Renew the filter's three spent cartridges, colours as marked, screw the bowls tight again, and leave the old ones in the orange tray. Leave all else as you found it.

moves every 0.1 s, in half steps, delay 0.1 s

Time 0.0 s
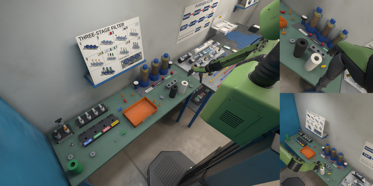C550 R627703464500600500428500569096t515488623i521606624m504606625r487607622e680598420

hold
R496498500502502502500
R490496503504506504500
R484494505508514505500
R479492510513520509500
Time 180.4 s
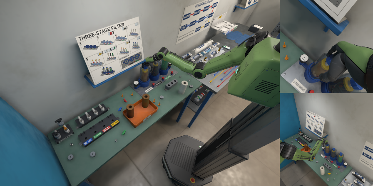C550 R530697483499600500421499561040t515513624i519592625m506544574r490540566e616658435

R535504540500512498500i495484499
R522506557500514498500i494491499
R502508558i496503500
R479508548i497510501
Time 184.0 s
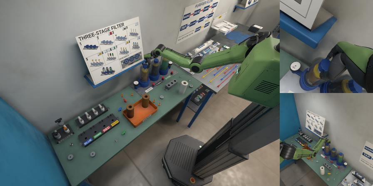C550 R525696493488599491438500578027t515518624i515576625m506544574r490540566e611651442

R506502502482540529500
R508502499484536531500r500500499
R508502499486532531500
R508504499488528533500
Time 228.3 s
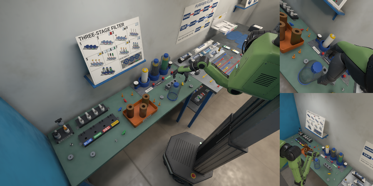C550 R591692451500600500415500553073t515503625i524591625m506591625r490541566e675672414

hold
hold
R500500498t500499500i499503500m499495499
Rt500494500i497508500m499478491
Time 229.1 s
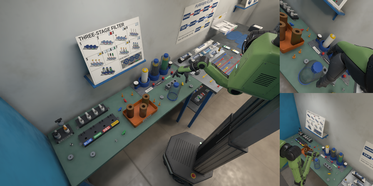C550 R591693451500600500415500553069t515491623i517604624m505546588r490541566e675672414

Ri499501500m501498493
Rm500500495
hold
hold
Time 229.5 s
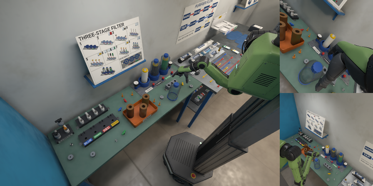C550 R591692451500600500415500553072t515488623i515606624m506543575r490541566e675672414

R494514498500498500500t500509501i500496501
R488528497500496500500t500517502i500489502
R486536497500496500500t500515501i500488501
R486536497500496500500t500512500i500487500
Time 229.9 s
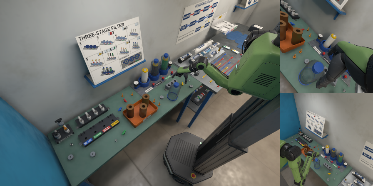C550 R589696450500600500414500551056t515500625i515597625m506544574r490541566e674673412

R492538497500496500500t500511500i500489500
R496538498t500506500i500488500
R498538500t500505500i500494500
R500534500t500503500i500495500
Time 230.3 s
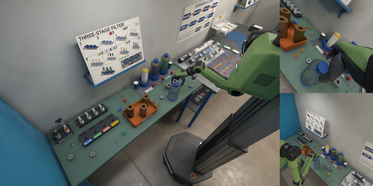C550 R588704450500600500413500549037t515511625i515582625m506544574r490541566e675672411

R500520498t500503500i500497500
Rt500501500i500498500
R500500500t500503500i500495500m500500499
Rt501510499i501489499m500500497r500500497
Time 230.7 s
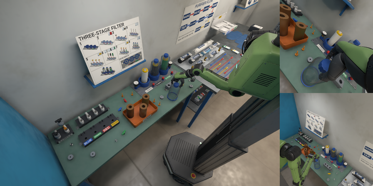C550 R587708450500600500413500549032t515514625i515579625m506544574r490541566e675672410

Rt500506500i500493500m500499500r500499500
Rt500506500i499500500m500500501
Rt500504499i500495499m500500501r500500501
Rt500509498i501487497m500500497r500500498
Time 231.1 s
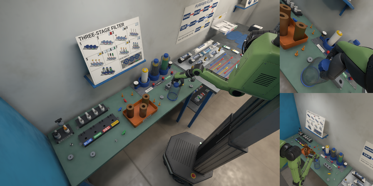C550 R588708450500600500413500549024t515520625i515574625m506543574r490540566e675672410

Rt501514497i502482496r500500497
Ri502484497m500500497r500500497
Rt501517496i502483496m500500497r500500497
Rm500500497r500500497
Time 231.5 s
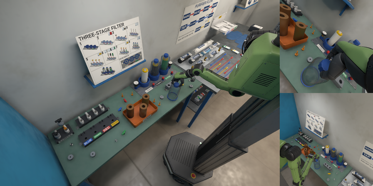C550 R588708450500600500413500549022t515520624i515571625m506543570r490540563e675672410

Rm500500497r500500497
Rm500500497r500501497
R500498500
R500490500m500500497r500501498
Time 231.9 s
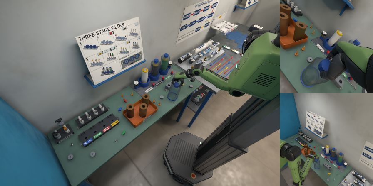C550 R588708450500600500413500549022t515521624i515571625m506543566r490541559e675672410

R500476500
R498454500
R496432502m500501499r500501499
R487418509500502500500
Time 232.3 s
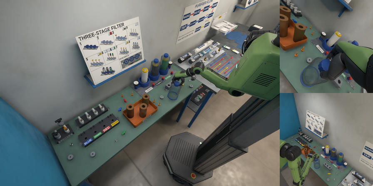C550 R588701450500600500413500549022t515521624i515571625m506544564r490541557e673673412

R473416518500504500500
R454422531500506500500m500501499r500501499
R437430541500506498500
R425438550500506498500
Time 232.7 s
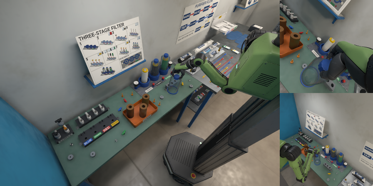C550 R581685455499600500415500552022t515521624i515571625m506545563r490543556e657674421

R422442552500506500500
R420444554500506500500
R422444554
R422444554502504500500
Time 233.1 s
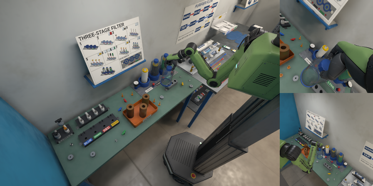C550 R564673466500600499417501556023t515521624i515571625m506545562r490543556e635668434

R420444554
R420448556500504502500
R418452556
R418460556
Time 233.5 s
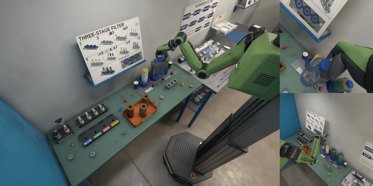C550 R547662478501600499418501558023t515521624i515571625m506545562r490543556e618658443

R416466556
R424478554
R433486547
R452494534
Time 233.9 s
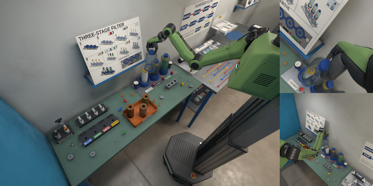C550 R530656489501600499418501558023t515521624i515571625m506545562r490543556e605645450

R469496520
R487498509
hold
hold
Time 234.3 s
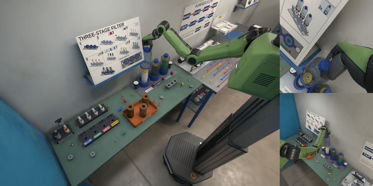C550 R524656493500600500418500558023t515521624i515571625m506545562r490543556e603641451

hold
R502498500500500500500
R502512500
R502534500502500502500
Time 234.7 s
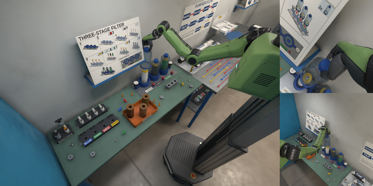C550 R524656493500600500418500558023t515521624i515571625m506545562r490543556e603642451

R504562498502500504500
R506584498504500506500
R508600495505498508500
R510604493505498508500
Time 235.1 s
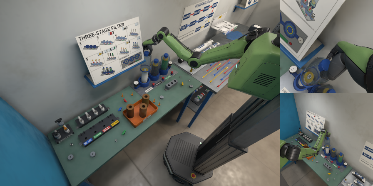C550 R525671493497600502418497558023t515521624i515571625m506545562r490543556e610650448

R510594493505498508500
R506578494504498506500
R504556496
R502536498
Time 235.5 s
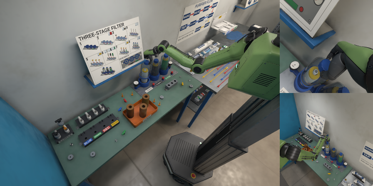C550 R526690492493600505418491556023t515521624i515571625m506545562r490543556e615656444

R500518500
R502510500
R504504498
R508500493
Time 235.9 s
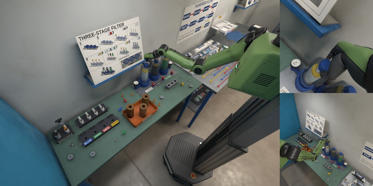C550 R527694492493600505418491556023t515521624i515571625m506545562r490543556e616656444

R508498493
R506498494500500500500
R500500498498500496500t500516497
R492504505496500494500
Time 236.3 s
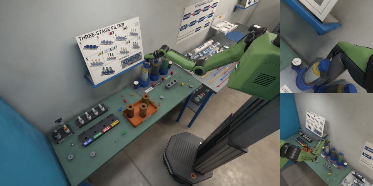C550 R528694491493600504418492556023t515521624i515571625m506545562r490543556e617657444

R485508511495502492500
R479512514493502490500
R481508511495500492500
R490504507498500496500
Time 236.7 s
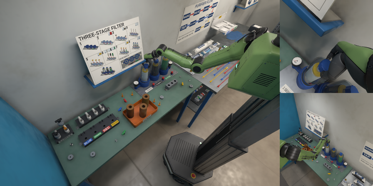C550 R525697493499600500418499557022t515521624i515572625m506545562r490543556e610651446

hold
R502500502
hold
R502502502t501509499i501492499
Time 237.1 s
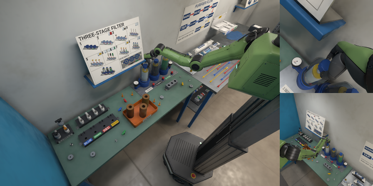C550 R524697494500600500418500557023t515520624i515570625m506545562r490543556e610650447

Rt499500500i500501500
Rt500499500i500502500
Rt500497500i500502500
R504500500t500496500i500503500
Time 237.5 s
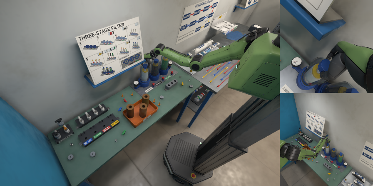C550 R524697494500600500418500557026t515518624i515573625m506545562r490543556e610651447

R508498493t500494500i500506500m500499503r500499502
R513498487t500496500i500506500m500499506r500498506
R519498485t500498500r500497507
R527500492500502500500i500501500m500500506r500498506
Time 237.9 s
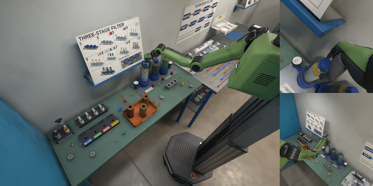C550 R526697493500600500418500557035t515513625i515581625m506544567r490541560e613653445

R538502503500508500500t500501500m500500506r500500504
R546502503500508498500i499493500r500500503
R550502492500506498500i499488500
R536502475498500498500i501485501m500500501r500500501
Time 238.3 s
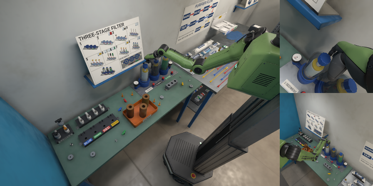C550 R533697493500600500420499560039t515513624i513591625m506544573r490540565e619658445

R515502463500494500500i503484501
R489502459500490500500i503487500
R463504461500486498500i503492500
R446504474500486498500i502500500m500500501
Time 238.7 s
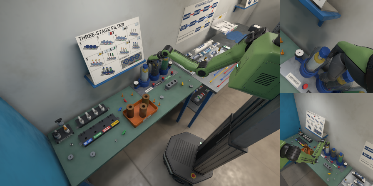C550 R537696488499600500418499558028t515514625i514570625m506544574r490540566e621660441

R443508492i501508501
R455508513i500514502
R474508532500502498500i499518502
R499506540500508498500i499517501
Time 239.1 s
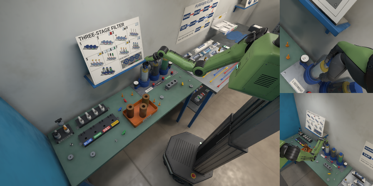C550 R527697486500600500415499553028t515514625i518569625m506544574r490540566e613655442

R527506542500512498500i498516500
R545504533500514500500i497508499
R553504516500512500500i498499500
R548504494i497492501
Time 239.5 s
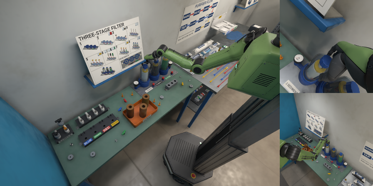C550 R531697493499600500419499559040t515514624i516594624m506544574r490540566e618657445

R532502478500500498500i498488501
R509502465500494498500i500485501
R487502461500488498500i502485501
R463504461498486500500i503489500
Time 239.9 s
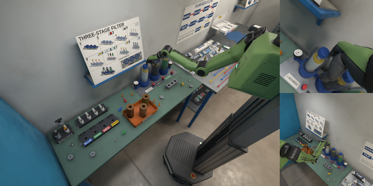C550 R538697490500600500420499559035t515514624i513583625m506544574r490540566e622660443

R441506466498486500500i502496500
R437508487500490498500i501506501
R449510512i500514502
R474510534500502498500i499517502
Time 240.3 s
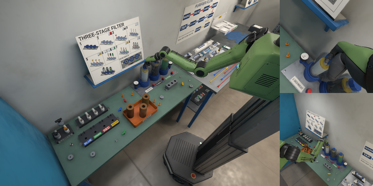C550 R528697484499600500415499553027t515514625i517567624m506544574r490540566e614656442

R505504544500508500500i499514500
R531500540500512500500i498512500
R546502529500514498500i498504499
R541502515500510498500i498496500
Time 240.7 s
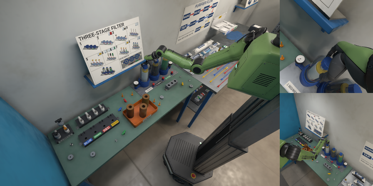C550 R529698492500600500418499557039t515514624i516591625m506544574r490540566e616656445

R524502504i498490500
R508500497500502500500i499488501
Ri500488501
Ri502488501
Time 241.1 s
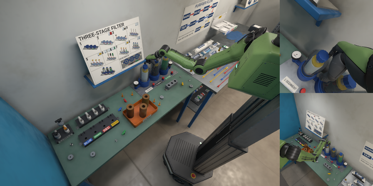C550 R534698493500600500420500561037t515514624i513588625m506544574r490540566e618657445

Ri503488500
Ri503489500
Ri503489500
hold
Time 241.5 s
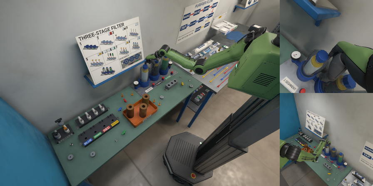C550 R534698494500600500421500561034t515514625i513582625m506544574r490540566e618657445

Ri503491499
hold
Ri503493499
hold
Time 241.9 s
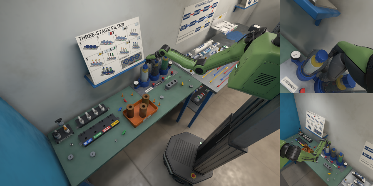C550 R534698494500600500421500561032t515514625i514578625m506544574r490540566e619657446

hold
R505502484i503496501
R516504475i503497501
R515506465500496498500i503497501
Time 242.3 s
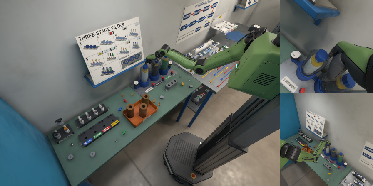C550 R535698493499600500421499561033t515514625i515579625m506544574r490540566e621659445

R503504458500490498500
R481506457500488498500i503498500
R459506463500486500500i502502500
R463506465500486498500i501507501
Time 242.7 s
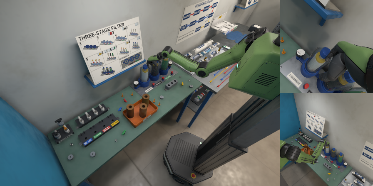C550 R536698487499600500418499557027t515514625i516568625m506544574r490540566e620660441

R479508463498488498500i501514502
R476506476498490498500i500514501
R457500493500492500500i499506500
R449496518500496500500i498501499
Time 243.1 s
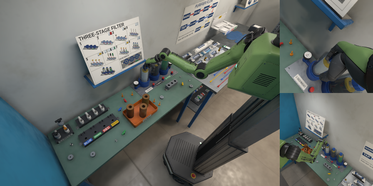C550 R530699481500600500414500550034t515514625i517581626m506544574r490540566e616658439

R455498539500504500500
R476500554500510500500i499499500
R502500556500514500500t500502500i499498500
R513500537508496495500t501506500i500495500
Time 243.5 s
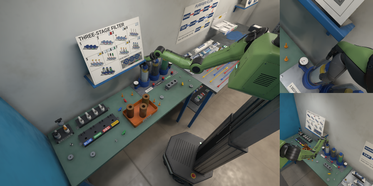C550 R523699490500600500415500553034t515514624i515581625m506544574r490540566e610651445

R507498512519472491500t500501500i500499500
R502500496529456488500i500499500
R497500492531452488500t500501500i500498500
R498502494523466490500t500510500i500489500
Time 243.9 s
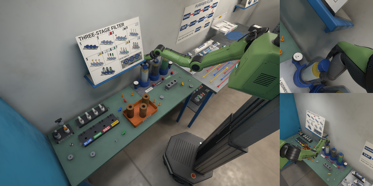C550 R525698493505599516406499535030t515516625i515578625m506544574r490540566e610652445

Rt500512500i500488500
R502500500502498500500t501508499i501493499m500500499
Rt501522494i503479494m500500497r500500498
R500500500500500500500t503537486i505464485r500500497
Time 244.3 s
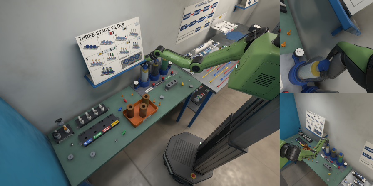C550 R525698493506597523403500525022t516521625i515573626m506544574r490540566e610652444

Rt504541482i506459481m500500497r500500497
R500500500490514503500t504543481i505457480m500500497r500500497
R498500502479532508500m500500497r500500497
R500498506471544512500t505539484i504460483m500500497r500500497
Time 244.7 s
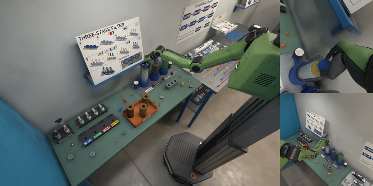C550 R525699493506598518405500531020t514523624i517572625m506544570r490540562e610651445

R503498508471548514500t508542482i505458481m500500497r500500497
R503498510471550516500t511543481i505458480m500500497r500501497
R505500510473550520500t513543481i505458480m500500497
R507500508476548522500t515543481m500500497r500501498
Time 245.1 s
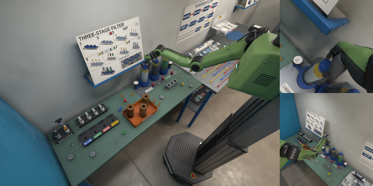C550 R524699493497600497421500561019t507524624i518571625m506544566r490541558e611652446

R509500507476546524500t517542481m500501498r500501499
R509500507478544526500t519542481m500501498r500501499
R511502507480542528500
R511502507482538529500t521541481r500501499
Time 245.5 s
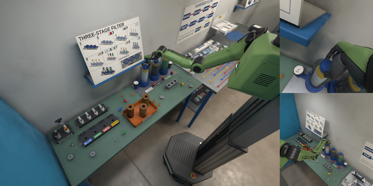C550 R524699493477596484444500583018t505525623i518572625m506545563r490542556e616656445

R510502505484534531500
R511502507490524525500t525540482i504457480
hold
R507502510498506504500
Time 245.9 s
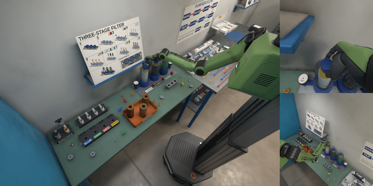C550 R524698492458589481460500592016t501528621i519574626m506545562r490543556e620659444

hold
Rt522535486i503456480
Rt513516497i500479495
Rt500499500i500501500
Rt501498500i500502500
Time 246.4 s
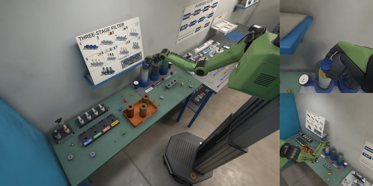C550 R525698492458589481460501592017t500528621i520574627m506545562r490543556e620659444

Rt501497500i499503500
Rt501497500i500503500
Rt505489501i499507499m500499504r500499503
Rt509488502i497504499m500498507r500498506
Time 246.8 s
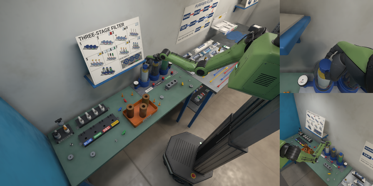C550 R525699494457588482462500592024t503522621i519579626m506545563r490543556e621659444

Rt513487503i497501499m500499509r500498508
R498480500504496496500t509488502i497504500r500499506
R498456500507488487500t504494501m500500504r500499504
R514442495509484481500t500498500m500500502
